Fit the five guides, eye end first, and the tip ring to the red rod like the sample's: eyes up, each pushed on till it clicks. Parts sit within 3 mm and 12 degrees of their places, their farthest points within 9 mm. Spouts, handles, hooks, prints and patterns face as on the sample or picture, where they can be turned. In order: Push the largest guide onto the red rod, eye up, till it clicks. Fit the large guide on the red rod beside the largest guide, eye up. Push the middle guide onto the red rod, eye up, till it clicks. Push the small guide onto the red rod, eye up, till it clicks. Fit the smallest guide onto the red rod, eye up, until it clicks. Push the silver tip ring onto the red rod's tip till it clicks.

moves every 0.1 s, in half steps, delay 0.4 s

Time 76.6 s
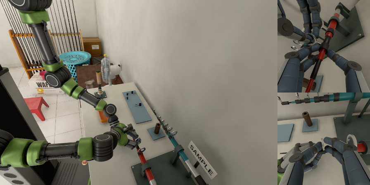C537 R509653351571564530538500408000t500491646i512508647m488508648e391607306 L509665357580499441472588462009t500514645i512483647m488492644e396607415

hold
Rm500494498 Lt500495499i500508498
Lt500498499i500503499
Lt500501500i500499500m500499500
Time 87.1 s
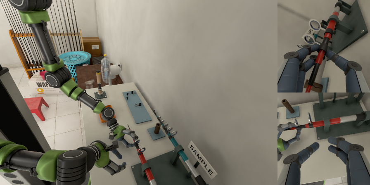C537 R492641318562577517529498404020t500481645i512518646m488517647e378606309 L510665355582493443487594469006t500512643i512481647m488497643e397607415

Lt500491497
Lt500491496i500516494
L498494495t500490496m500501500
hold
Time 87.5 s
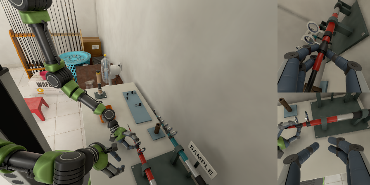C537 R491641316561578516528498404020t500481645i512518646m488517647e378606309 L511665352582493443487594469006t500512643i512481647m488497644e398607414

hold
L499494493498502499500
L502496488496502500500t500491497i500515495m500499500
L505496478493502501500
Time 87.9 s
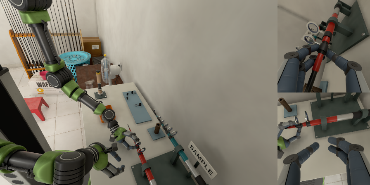C537 R491641316561578516528498404020t500481645i512518646m488517647e378606309 L511665352582493443487594469006t500512643i512481647m488496644e399607414

L509496471491502500500t500492497
R498498499 L507496470i500514495m500499500
L505496473i500512496
L508494468i500514496m500501500
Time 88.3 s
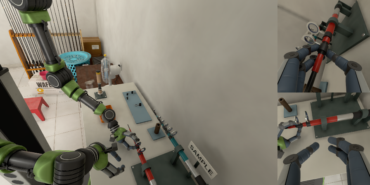C537 R491641316561578516528498404020t500481645i512518646m488517647e378606309 L511665352581492442486594468006t500512644i512482647m488496644e399607414

L511494463t500489495i500516495m500506497
L511492463t500487494i500518494m500508496
L509492466t500486493i500520493m500509495
L505492478t500485493i500522494m500510496
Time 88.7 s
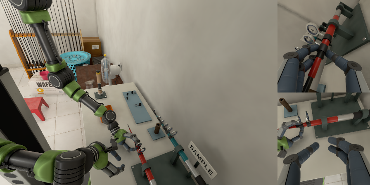C537 R491641316561578516528498404020t500481645i512518646m488517647e378606309 L512666350582490443486592464007t500511643i512481647m488494644e402606412

L499492488t500485493i500522494m500510496
L496492498m500509496
L494492503
L494492503
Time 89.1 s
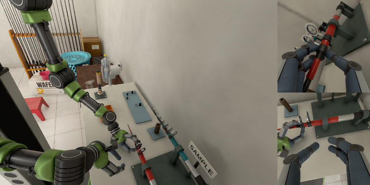C537 R491641317561578516528498404020t500481645i512518646m488517647e379606309 L512666349582490444486592463005t500510642i512480645m488496643e403606412

hold
hold
Lt500485493i500519493m500505497
Lt500487494i500517494m500503498
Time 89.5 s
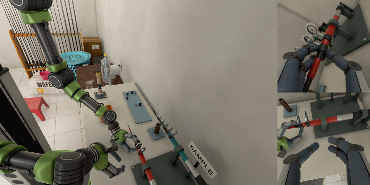C537 R491641315561578516528498404020t500481645i512518646m488517647e378606309 L512666349581490442486592464004t500511643i512481646m488497643e402606412

Lt500488495m500502499
Lt500489495i500515495m500501499
hold
Lt500494498i500508498m500501500
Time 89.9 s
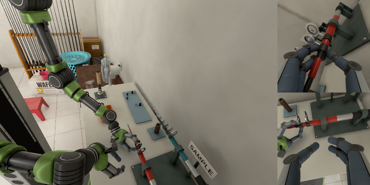C537 R491641315561578516528498404020t500481645i512518646m488517647e378606309 L512666350581490442486593465004t500511643i512481647m488498643e402606412

Lt500499500i500501500m500501500
Lt500501500i500499500m500499500
Lt500502500i500497500m500497500
Lt500503500i500496500m500496500
Lt500506500i500495500m500487501
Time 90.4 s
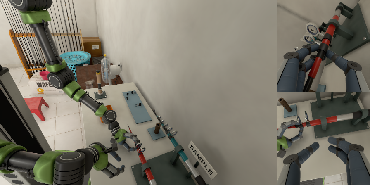C537 R491641316561578516528498404020t500481645i512518646m488517647e378606309 L512666350581491442486593465005t500512643i512481647m488498643e401606413

Lt500508501i500498500m500482502
Lt500507501i500500499m500480502
Lt500503501m500486502
Lm500496501
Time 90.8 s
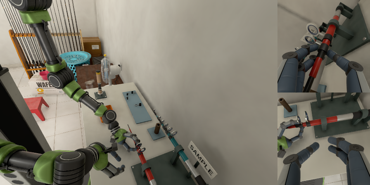C537 R491641316561578516528498404020t500481645i512518646m488517647e378606309 L512665350581490442486593465012t500516644i512478647m488495644e401606413

L496498500m500501501
L490496502
L480494503m500502500
L463490505
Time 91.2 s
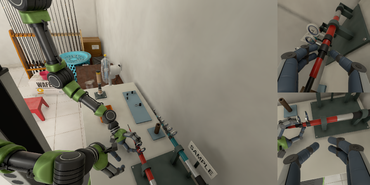C537 R491641316561578516528498404020t500481645i512518646m488517647e378606309 L512665350581490442486593465029t500523645i512478646m488476646e401606413

L450486512503502499500i500501501m500501500
L447480519505502498500
L447474531513506498500
L454466544522512498500
L462460559531516496500
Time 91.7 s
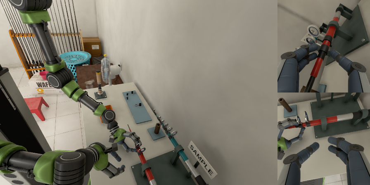C537 R491641316561578516528498404020t500481645i512518646m488517647e378606309 L510665350581490442486593465027t500522645i512478646m488478646e399607414

L468456569540518496500
L471456575545520497500
L474456579548520496500
L477460583548522496500
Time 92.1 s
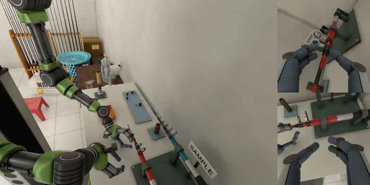C537 R491641316561578516528498404020t500481645i512518646m488517647e378606309 L501661354579493439486595471027t500522645i512479647m488478647e388607417

L478462584548522496500
L485468585547522498500
L489472585545522497500
L495478586546522495500
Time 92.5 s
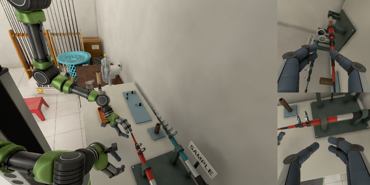C537 R491641316561578516528498404020t500481645i512518646m488517647e379606309 L497655365572507431485599495027t500522645i512479647m488478647e378606419

L501482589546522495500
L506488591548522496500
L512494592548522496500
L517502595548522496500
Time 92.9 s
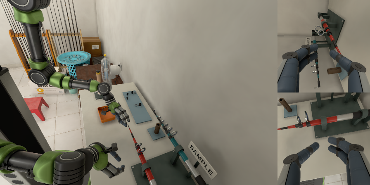C537 R491641316561578516528498404020t500481645i512518646m488517647e379606309 L494650378564524427488597522027t500522645i512479647m488478647e375606417

L524510596548522496500
L529516599548522496500
L534522602548522496500
L540528605548522496500
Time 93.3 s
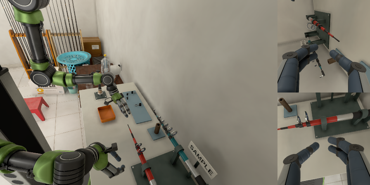C537 R491641316561578516528498404020t500481645i512518646m488517647e379606309 L494648393556542428495588547027t500522645i512479647m488478647e379606415

L545532608548522496500
L549538608549522497500
L553542610549522497500
L556546611549522497500
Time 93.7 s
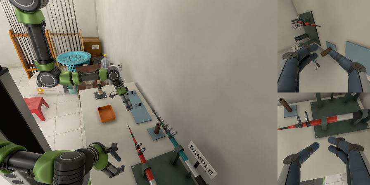C537 R491641316561578516528498404020t500481645i512518646m488517647e379606309 L499651409548558434504573568027t500522645i512479647m488478647e387607415

L558548612548522496500
L557552605545520497500
L551554592540516496500
L539550571531512496500
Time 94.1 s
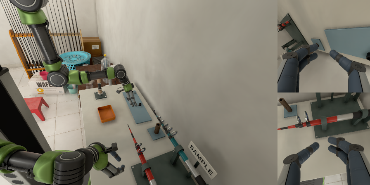C537 R491641316561578516528498404020t500481645i512518646m488517647e378606309 L506657426542573446516553583027t500522645i512479647m488478647e397607418

L524540544520508497500
L511526522
hold
L499504502
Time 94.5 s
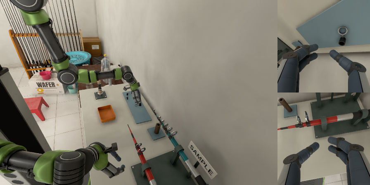C537 R491641316561578516528498404020t500481645i512518646m488517647e378606309 L516666444538584460527531591027t500522645i512479647m488478647e408605422

hold
hold
L498502499
L498506499
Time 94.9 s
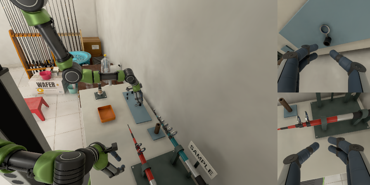C537 R491641316561578516528498404020t500481645i512518646m488517647e378606309 L519671449537586466530523592027t500522645i512479647m488478647e412604424

L500514500
L501520498
L501524498502502501500
L501526498t500496500i500505499m500504500
L500520500t500490500i500506499m500510500
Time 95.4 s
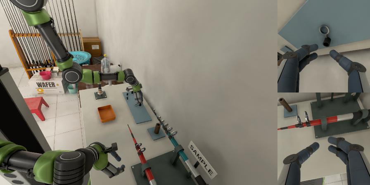C537 R491641316561578516528498404020t500481645i512518646m488517647e378606309 L519672449537586466530523593027t500522645i512479647m488478647e412604424

L498516499t500496500i500506500m500505500
Lt500495500i500505500m500505500
Lt500497500i500505500m500504500
Lt500497499i500502499m500502499
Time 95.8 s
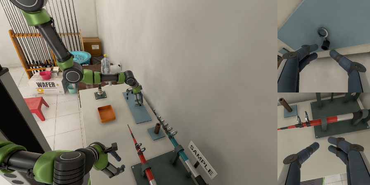C537 R491641316561578516528498404020t500481645i512518646m488517647e378606309 L519676449537587467531523592025t500522645i512479647m488479647e414604424

Lt500494497i500504498m500504498
Lt500491496i500506497m500505497
Lt500492497i500507497m500505498
Li500509497m500504499
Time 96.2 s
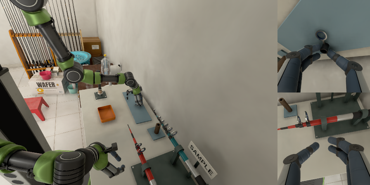C537 R491641316561578516528498404020t500481645i512518646m488517647e378606309 L519678449537587467531522592013t500515646i512485647m488486647e414604424

hold
hold
Li500510497m500501500
hold
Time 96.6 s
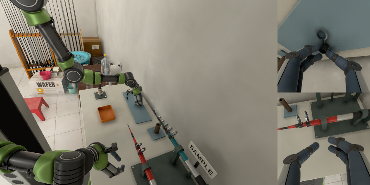C537 R491641316561578516528498404020t500481645i512518646m488517647e378606309 L519678449537587467531522592007t500512644i512484647m488491644e414604424

L498492499
L498486499
L497478501498494499500
L495474502498486499500
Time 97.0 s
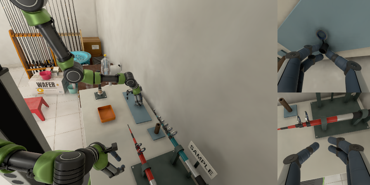C537 R491641316561578516528498404020t500481645i512518646m488517647e378606309 L519678449537587467531522592006t500512644i512484647m488493644e414604424

L491478504498474499500
L487484502498464499500
L486490504498458499500
L485494503496456498500
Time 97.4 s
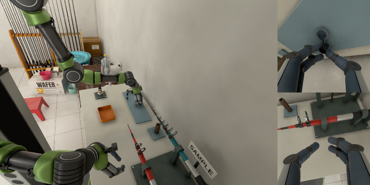C537 R491641316561578516528498404020t500481645i512518646m488517647e378606309 L519676449537587467530523593006t500512644i512484647m488494644e414604424

L486496506496454498500
L486496506496454498500
L486496504498454499500
L485498503498454499500
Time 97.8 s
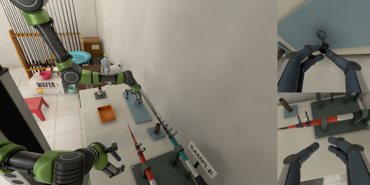C537 R491641316561578516528498404020t500481645i512518646m488517647e378606309 L518674450542586472515524596006t500512644i512484647m488494644e411605423

L485498503498454499500i500511496
L486496504496454498500
L486496504496454498500
L488496505496454498500
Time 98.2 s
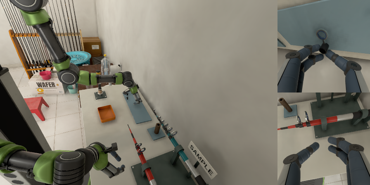C537 R491641316561578516528498404020t500481645i512518646m488517647e378606309 L516673451549585482491525596006t500512644i512484647m488494644e409605421

L486496504497454501500
L486496504497454501500
L486496504497456501500
L487496502498458499500
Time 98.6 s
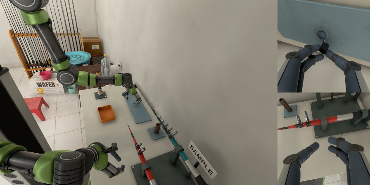C537 R491641316561578516528498404020t500481645i512518646m488517647e378606309 L514673452553585494467527590006t500512644i512485647m488494644e408606420

L489496503498466499500
L492496502498474499500
hold
L497498501
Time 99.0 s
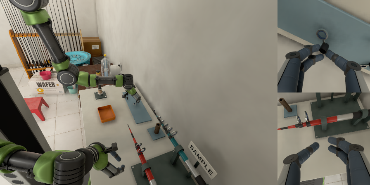C537 R491641316561578516528498404020t500481645i512518646m488517647e378606309 L512672453553585506445528579006t500512644i512485647m488494644e409605420

hold
hold
L497504501497498501500
L497510501
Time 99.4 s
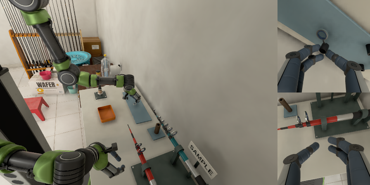C537 R491641316561578516528498404020t500481645i512518646m488517647e378606309 L511672454552584514433530568006t500512644i512485647m488494644e410605420

L497520501496498503500
L497526501496498503500
L499526502496498503500t500495499
L497522501
L498516499
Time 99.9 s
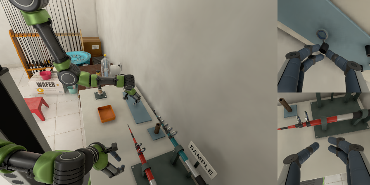C537 R491641316561578516528498404020t500481645i512518646m488517647e378606309 L511673454551585514432530567006t500512644i512485647m488494644e411605420

L498510499
hold
hold
hold
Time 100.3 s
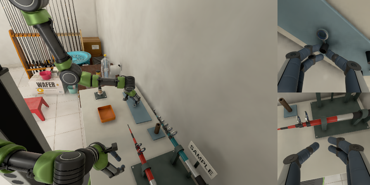C537 R491641316561578516528498404020t500481645i512518646m488517647e378606309 L511677454550586513431530566006t500512645i512485646m488494644e412605420

Lt500495498i500509497m500501500
Lt500498499i500503499
Lt500501500i500499500m500499500
Lt500503500i500498500m500497500
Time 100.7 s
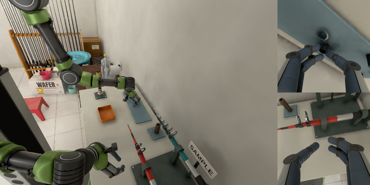C537 R491641316561578516528498404020t500481645i512518646m488517647e378606309 L511678454550586513431530566006t500512645i512485646m488494644e413605420

Lt500504500i500497500m500495500
Lt500505500i500496499m500495500
Lt500510501i500494500m500490502
Lt500512501i500496500m500490502
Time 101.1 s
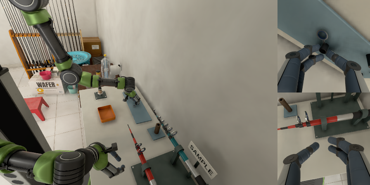C537 R491641316561578516528498404020t500481645i512518646m488517647e378606309 L511678454550586513431530566006t500512645i512484647m488494644e413605420

Lt500512502i500499500m500491502
Lt500511502
Lt500510502m500497501
Lt500510503
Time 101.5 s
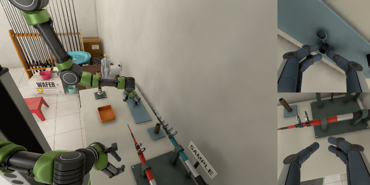C537 R491641316561578516528498404020t500481645i512518646m488517647e378606309 L511678454550586513431530566014t500515644i512480646m488488644e413604420

Lt500510502
Lt500510503m500499500
Lt500510503
Lt500511503
